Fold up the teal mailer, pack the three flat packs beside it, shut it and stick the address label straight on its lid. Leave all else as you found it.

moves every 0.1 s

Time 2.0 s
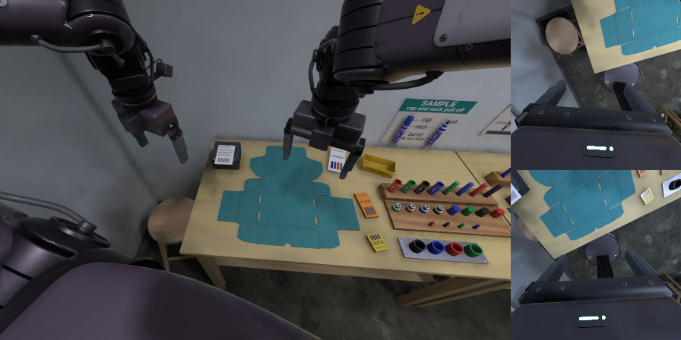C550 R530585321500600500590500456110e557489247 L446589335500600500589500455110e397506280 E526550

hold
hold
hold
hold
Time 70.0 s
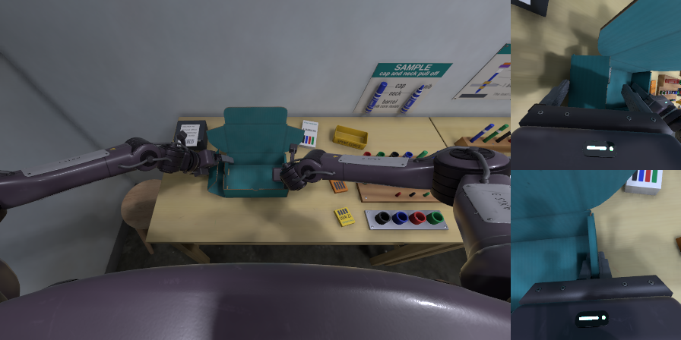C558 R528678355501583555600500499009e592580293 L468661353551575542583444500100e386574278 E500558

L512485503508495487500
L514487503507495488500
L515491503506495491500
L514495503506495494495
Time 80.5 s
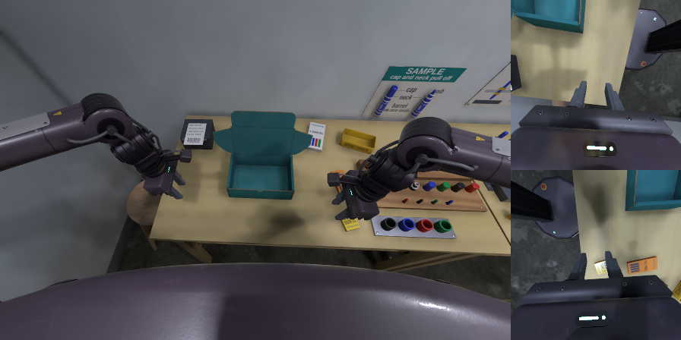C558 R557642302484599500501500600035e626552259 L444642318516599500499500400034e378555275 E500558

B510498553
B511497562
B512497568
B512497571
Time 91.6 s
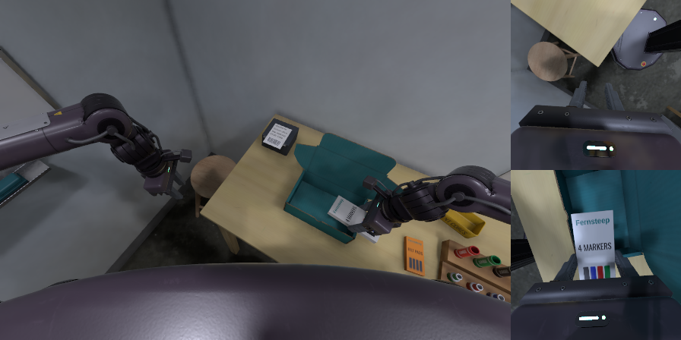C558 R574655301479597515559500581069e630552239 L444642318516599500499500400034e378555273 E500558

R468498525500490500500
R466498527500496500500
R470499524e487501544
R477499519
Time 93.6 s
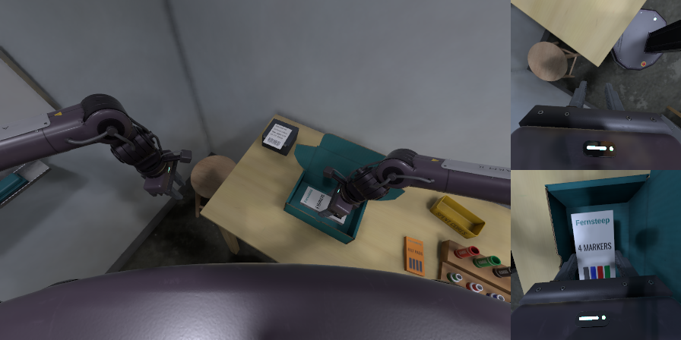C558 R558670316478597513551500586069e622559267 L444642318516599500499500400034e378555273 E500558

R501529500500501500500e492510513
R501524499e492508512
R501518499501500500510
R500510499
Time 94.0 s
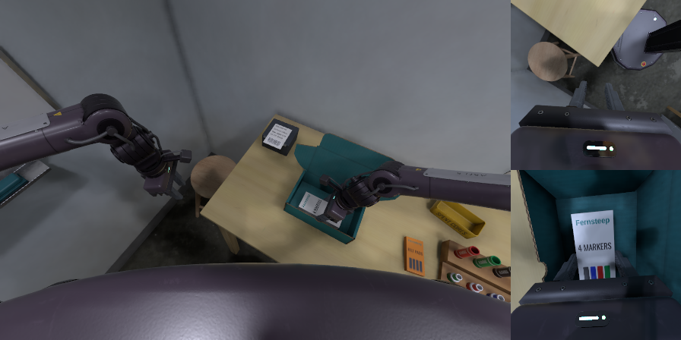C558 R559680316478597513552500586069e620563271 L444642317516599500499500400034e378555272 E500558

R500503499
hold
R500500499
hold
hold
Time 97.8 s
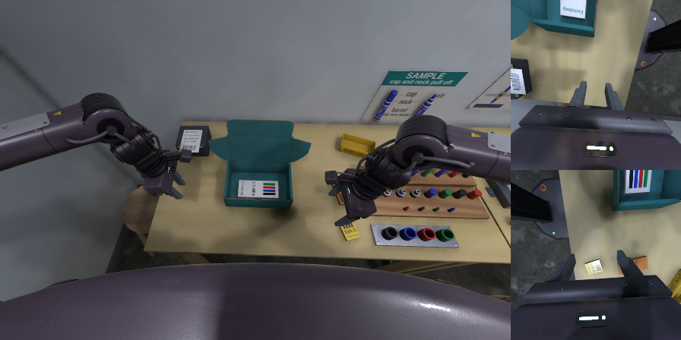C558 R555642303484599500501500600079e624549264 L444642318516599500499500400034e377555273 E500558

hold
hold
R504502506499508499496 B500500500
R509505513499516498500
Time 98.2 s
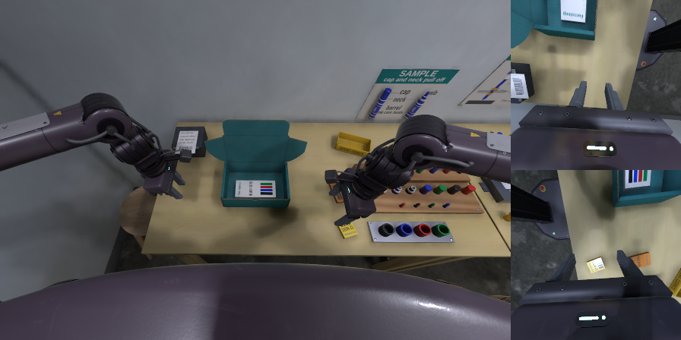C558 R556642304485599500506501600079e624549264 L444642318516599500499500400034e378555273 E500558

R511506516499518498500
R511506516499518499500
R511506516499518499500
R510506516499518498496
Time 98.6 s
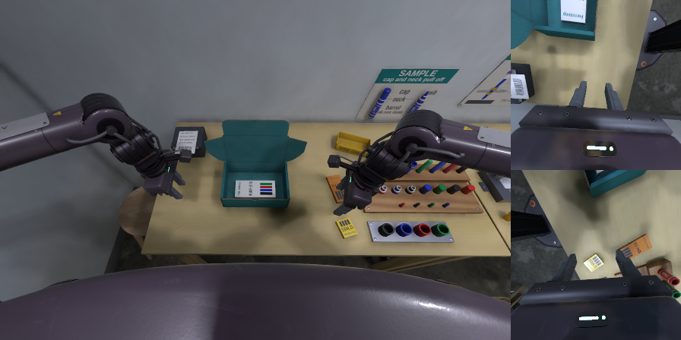C558 R561645311487599502533502594075e623550266 L444642318516599500499500400034e378555273 E500558

R510506516499518498500
R511506516498518498500
R511506516498518498500
R510505516499518498500
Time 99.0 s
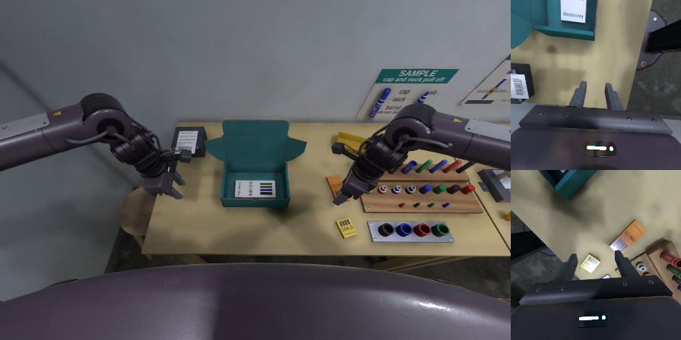C558 R566648319491600502558503582071e622551270 L444642318516599500499500400034e378555273 E500558

R510505515499518498500e494499511
R511506515499518498497
R511506516499518498500
R510506515499518498500
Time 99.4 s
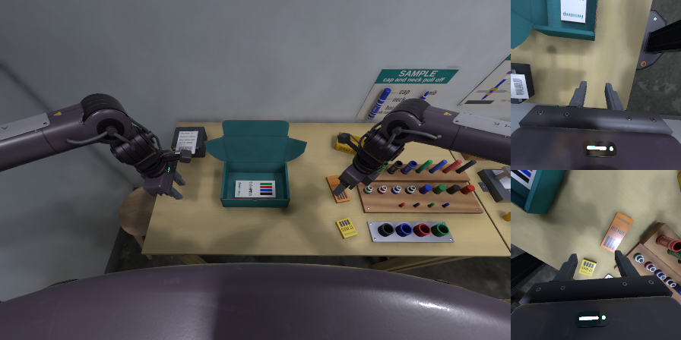C558 R571651326494600502578503562071e619552274 L444642317516599500499500400034e378555273 E500558

R510506515499518498500
R510507515499518498500
R510509513499518498500
R509512512499518498500
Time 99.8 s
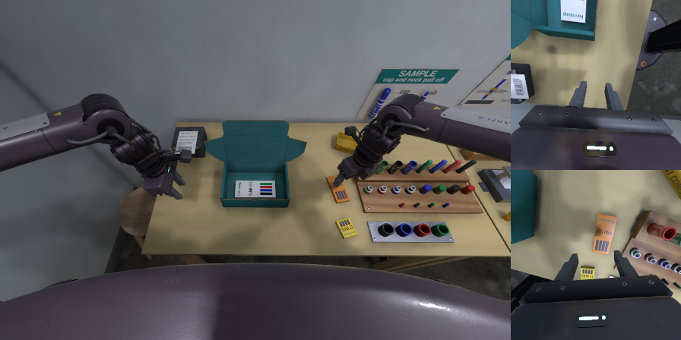C558 R575655333498600501592501538068e616554278 L444642317516599500499500400034e378555272 E500558

R507515510499517498500
R505518508499515499500
R503523504500509499500e490509511
R502526501e491509509
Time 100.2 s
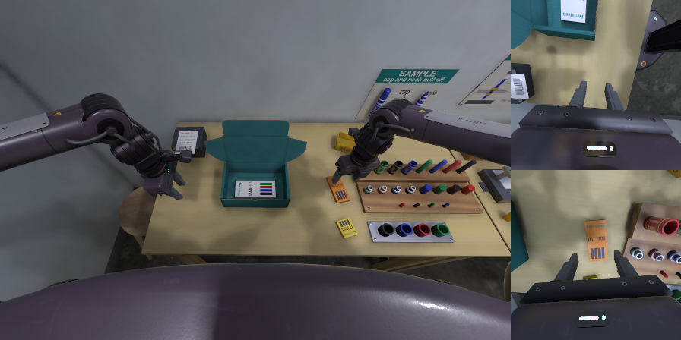C558 R578664337500600500598500518068e613558282 L444642317516599500499500400034e378555272 E500558

R501517500
hold
hold
hold
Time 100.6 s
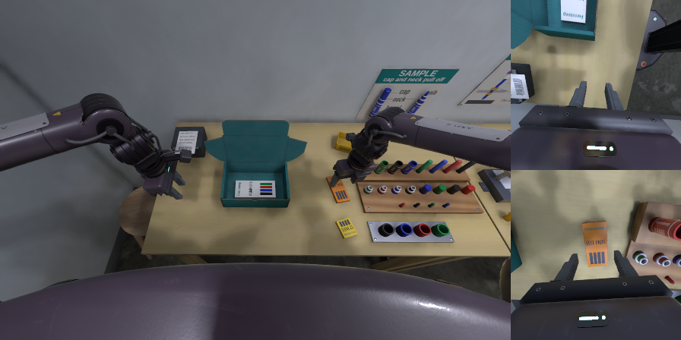C558 R578668337500600500598500518068e611559283 L444642317516599500499500400034e378555272 E500558

hold
hold
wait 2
R500512499
R501525500499501501496
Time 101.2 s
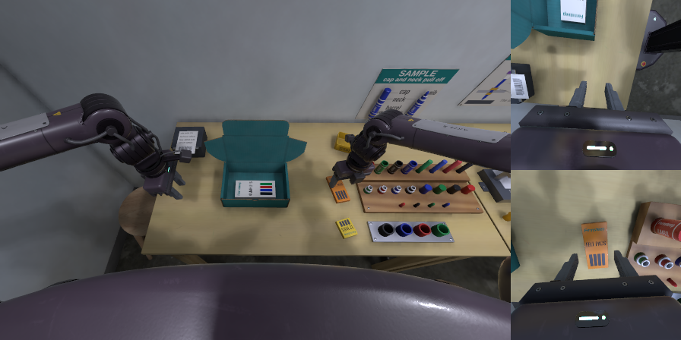C558 R578672337500600500598500518068e611560284 L444642317516599500499500400034e378555272 E500558

R501529499
R500524500
R500514499
R500503498501500499496
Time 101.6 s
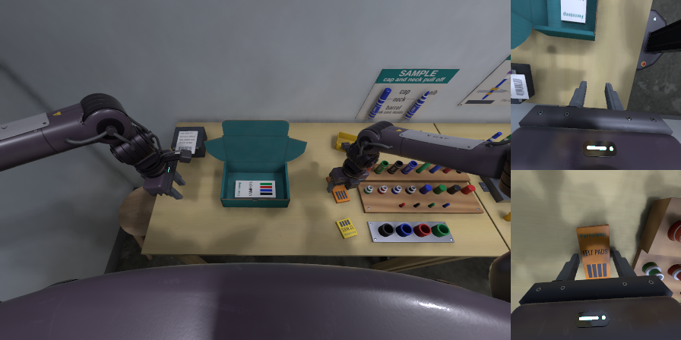C558 R578681337499600499599501517064e608566285 L444642317516599500499500400034e378555272 E500558

hold
R500499499500500500496
hold
R500499499500500500496
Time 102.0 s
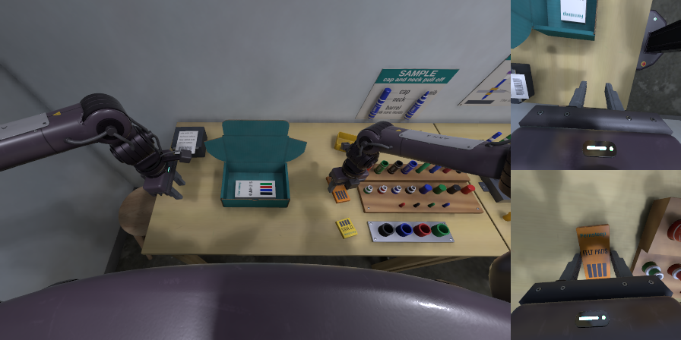C558 R578681337500600499599500517052e608566286 L444642317516599500499500400034e378555272 E500558

R500499499
R500499499500500500496
hold
R500497499500500500496
R500488499
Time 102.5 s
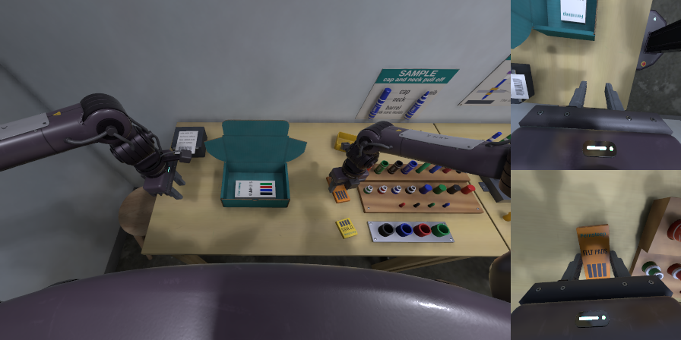C558 R578680337500600499599500517051e608566286 L444642317516599500499500400034e378555272 E500558

R500476499501499500500
R499468499500496500500e506483498
R498465499500492500506e505481499
R493468497500488500500
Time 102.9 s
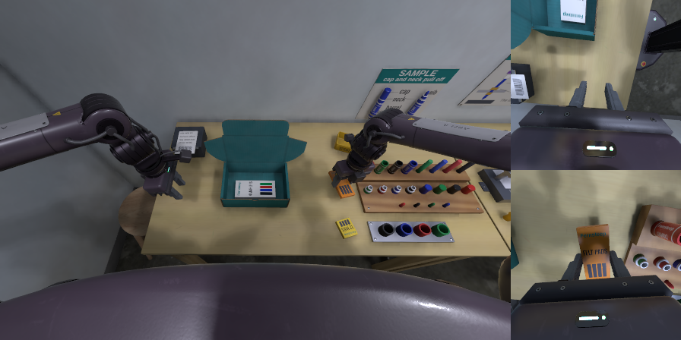C558 R578668337500600500597500523051e611559284 L444642317516599500499500400034e378555272 E500558

R488473495499484500500
R482478494499482500500
R476484494500482500500
R472490493500482500500
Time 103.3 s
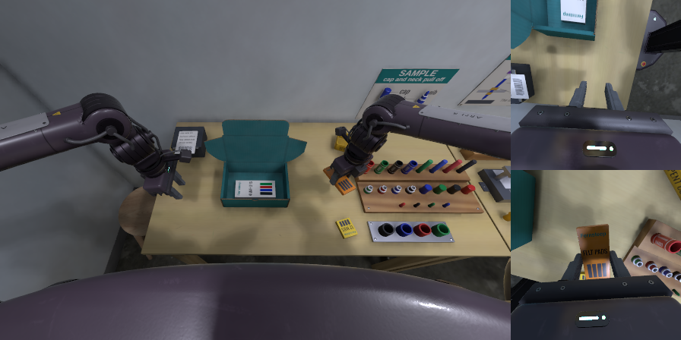C558 R570658335500600500588500547051e611554284 L444642317516599500499500400034e378555272 E500558

R471494491500482500500
R470497491500482500500
R471497491500482501500e486496514
R471497492500482501500
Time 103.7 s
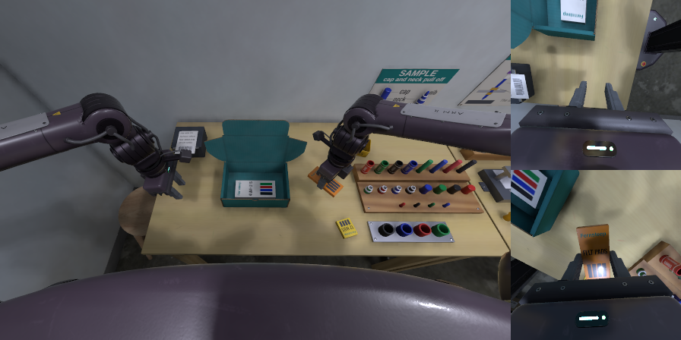C558 R559656332500600499574500567051e607553289 L444642317516599500499500400034e378555272 E500558

R470497493500482500500
R470498494500482500500
R470498496500482500500
R470498498500482500500
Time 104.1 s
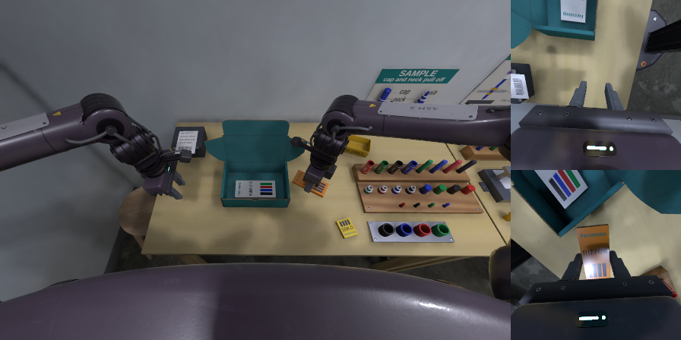C558 R544655330500600499549501587051e600553295 L444642317516599500499500400034e378555272 E500558

R470499499501482500500
R471499501501482501500
R471499504500483501500
R471499506500483500500e470497515
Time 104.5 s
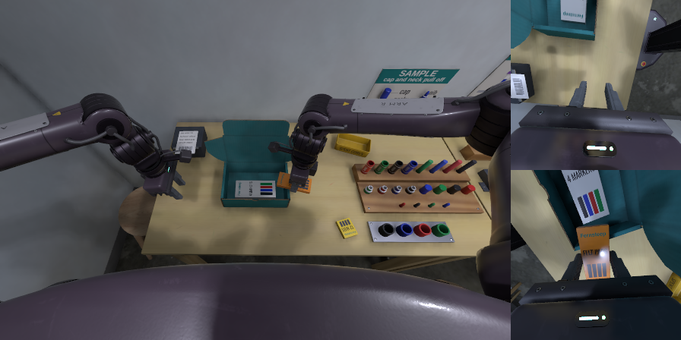C558 R533655331500600500527500596051e590553301 L444642317516599500499500400034e378555272 E500558

R470499505500483500500
R468499506501486500500
R468499507500490500500
R470499506500495500500
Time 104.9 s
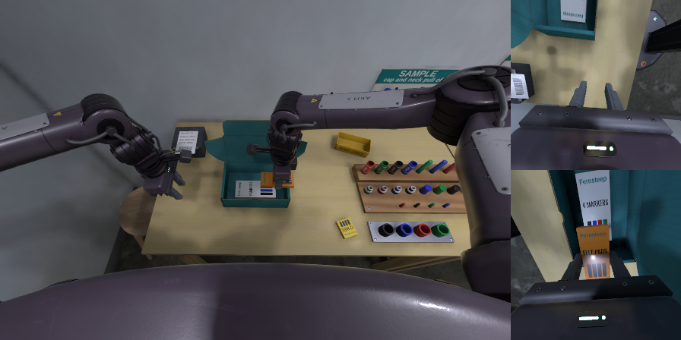C558 R517655334500600499503501600051e577553306 L444642317516599500499500400034e378555272 E500558

R475499505
R486499502
hold
hold
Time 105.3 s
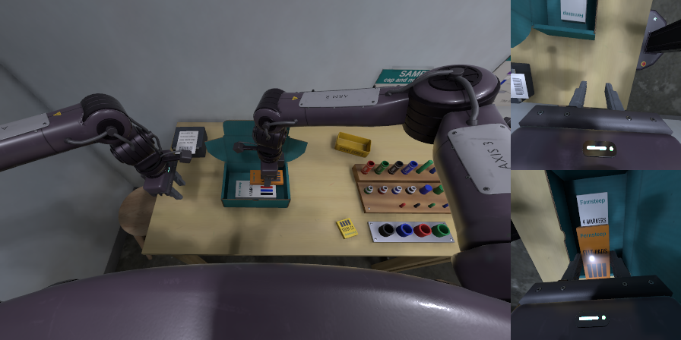C558 R510655336500600500502500600051e570554308 L445642317516599500499500400034e379555272 E500558

hold
hold
hold
R501500499
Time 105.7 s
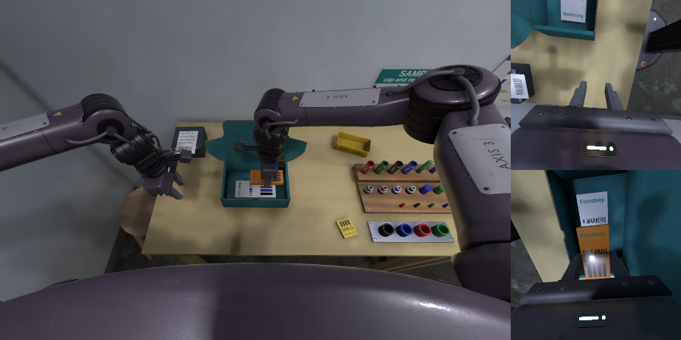C558 R510655336500600500502500600051e570554308 L444642317516599500499500400034e378555272 E500558

hold
hold
hold
R502513499500499500500
R502527499
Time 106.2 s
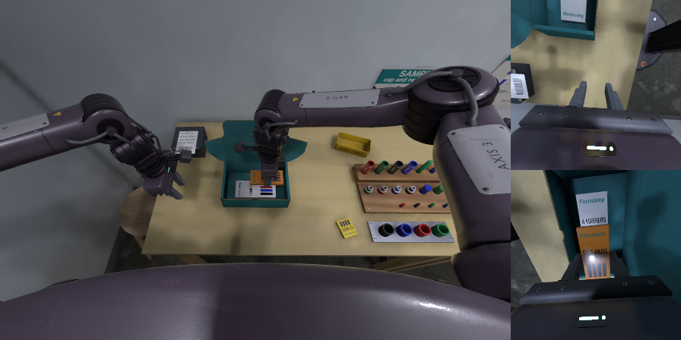C558 R510658336500600500501500600051e570555308 L444642317516599500499500400034e378555272 E500558

R501533499e492517499
R501533500501500501500e489516500
R501529499e491516499
R501523499501500500510
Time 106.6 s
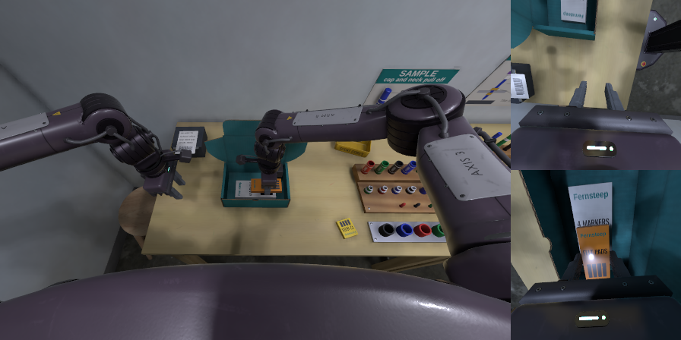C558 R510672336500600500501500600051e566562307 L444642317516599500499500400034e378555272 E500558

R501513499501500500508
hold
hold
hold
hold
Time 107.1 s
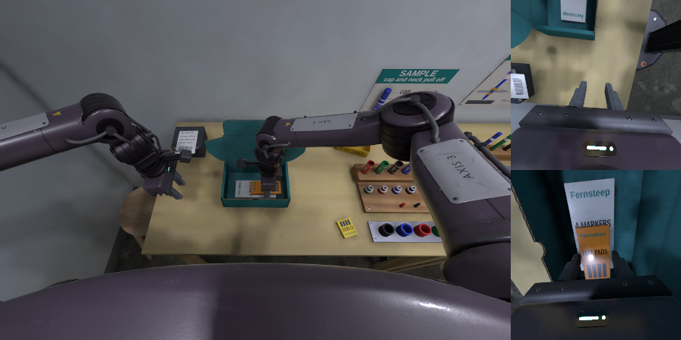C558 R510675336500600500501500600059e565565307 L444642317516599500499500400034e378555272 E500558

R501496499
R501483499
R501470499
R503463497
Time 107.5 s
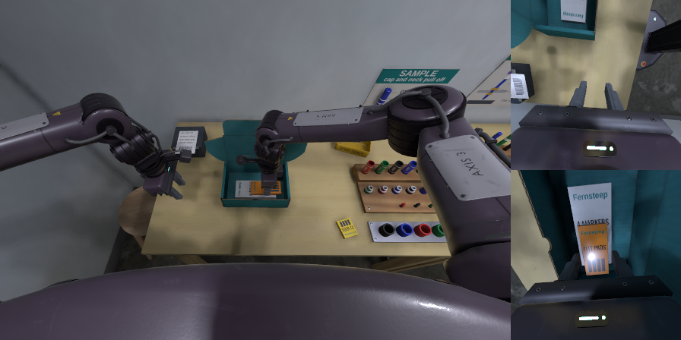C558 R510669336500600501501499600059e568561307 L444642317516599500499500400034e378555272 E500558

R506462496499500500509
R512469493499503500500
R519479490500507500500e521488496
R525489486500511500500e526493493
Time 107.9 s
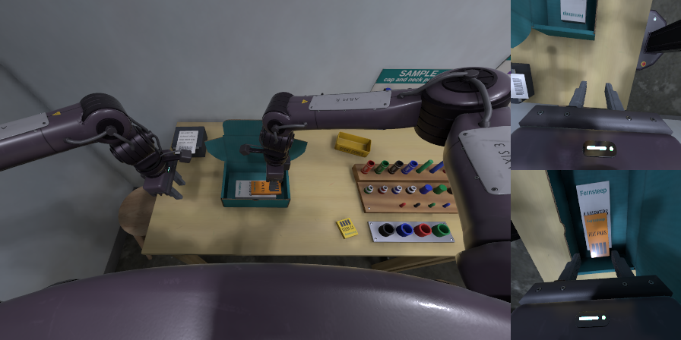C558 R514656334500600500504500600059e576554306 L444642317516599500499500400034e378555272 E500558

R529495484500516500500e528498491
R530499484500518500500e528501489
R530500484500518500500
R530501483499518500500
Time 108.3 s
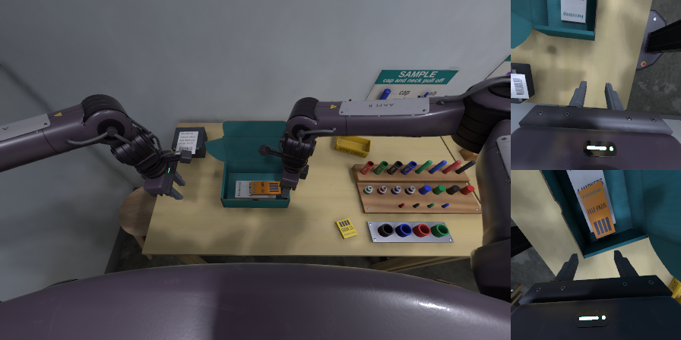C558 R527655327500600501531500595068e589554301 L444643317516599500499500400034e378555272 E500558

R530501483499518500500
R529500484500518500500
R529500483500518500500
R530500483500518500500
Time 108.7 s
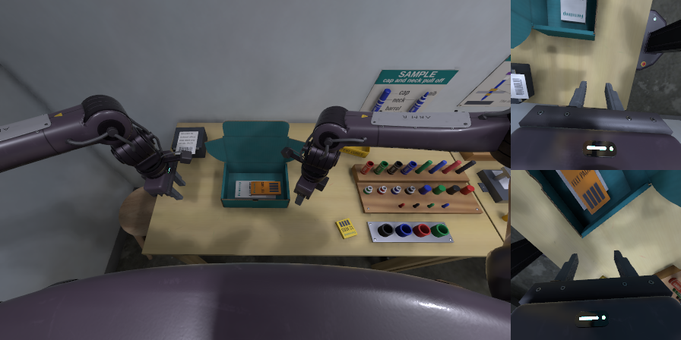C558 R540656320500600500556500583068e602555293 L444643317516599500499500400034e378555272 E500558

R530500483500518500500
R529500484500518500500e523497479
R529501484500518500500
R529500484500518500500
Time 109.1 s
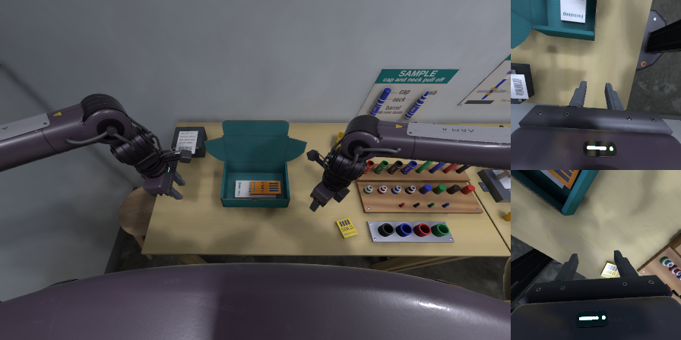C558 R553655313500600500577500564068e612554283 L444642317516599500499500400034e378555272 E500558

R530500484500518500500
R530501483500518500500
R529501483500517500500
R529501484500516500500
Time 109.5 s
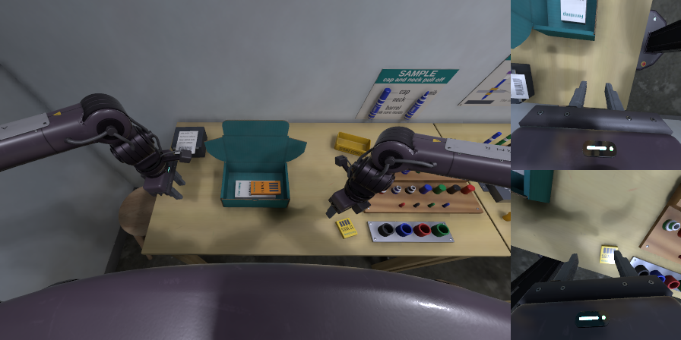C558 R566656306500600501591500541068e622554269 L444642317516599500499500400034e378555273 E500558

R528503484499515500500
R524511486499509500500
R520519489
R513526493
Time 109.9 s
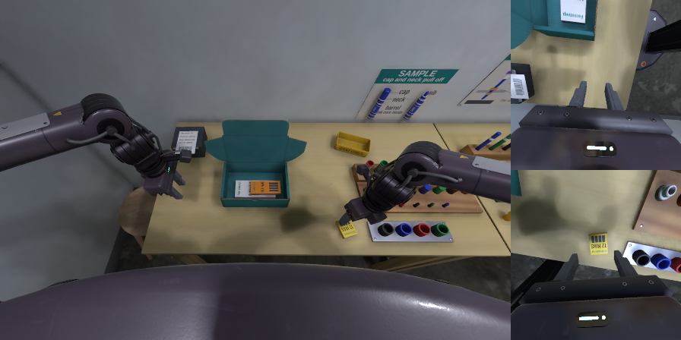C558 R577661301499600500596501527068e626555259 L444642318516599500499500400034e378555273 E500558

R505528496
R501517498
R500505499
R499499499501500500500
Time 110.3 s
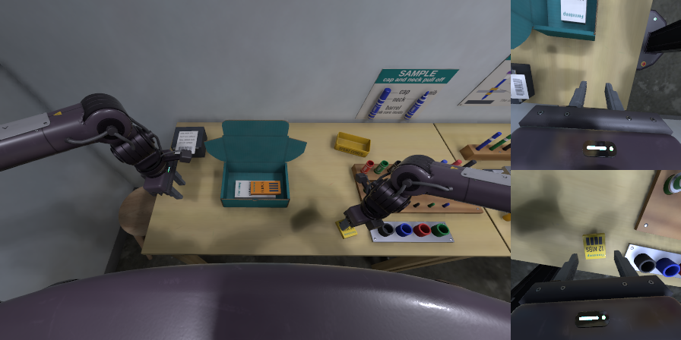C558 R578669300499600499596501527068e625557260 L444642318516599500499500400034e378555273 E500558

hold
R500501499
R499513500e495502512
R498524500500500499496
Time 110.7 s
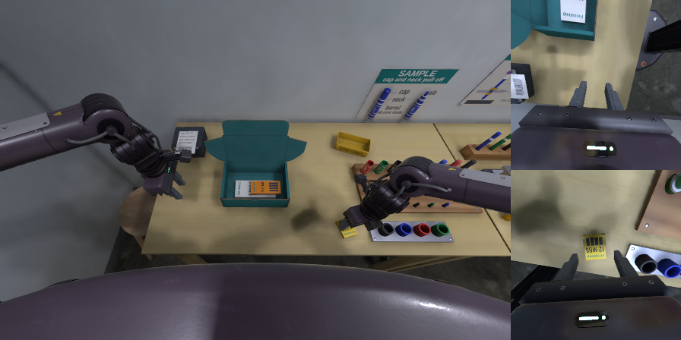C558 R578671300499600500596501527068e625557262 L444642318516599500499500400034e378555273 E500558

R499526501
R499523499
R499513498
R500503498501500500496
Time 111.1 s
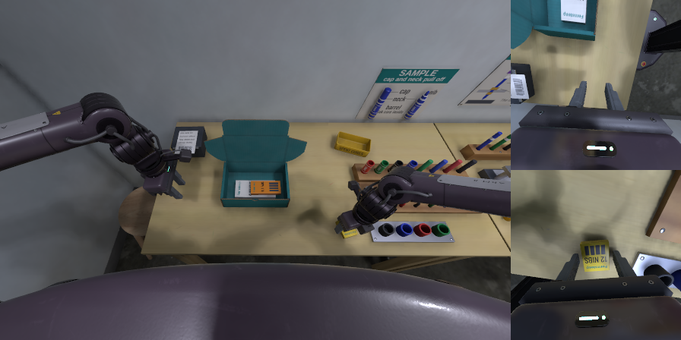C558 R577680300500600500596500527064e622561266 L444642317516599500499500400034e378555272 E500558

hold
R500499499500500500496
hold
R500499500500500500496
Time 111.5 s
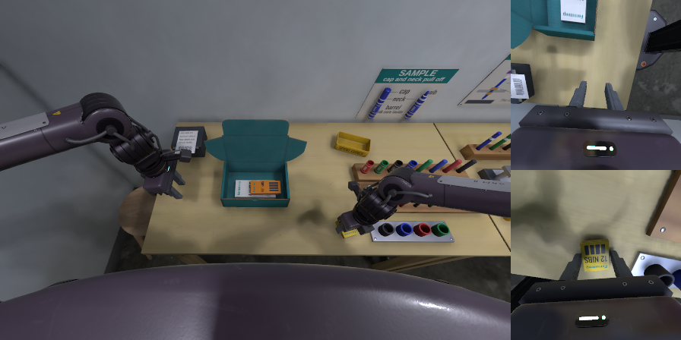C558 R578680300500600500596500527056e622561266 L444642318516599500499500400034e378555273 E500558

hold
R500499499500500500496
hold
R499500499500500500496
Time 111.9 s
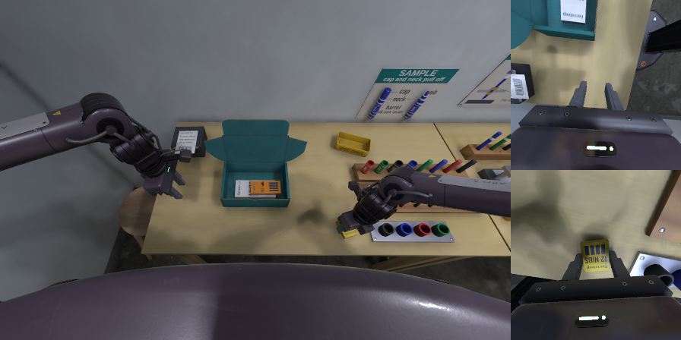C558 R578680300500600500596500527049e622561266 L444642318516599500499500400034e378555273 E500558

hold
R500498499500500500496
R500488499
R500475500
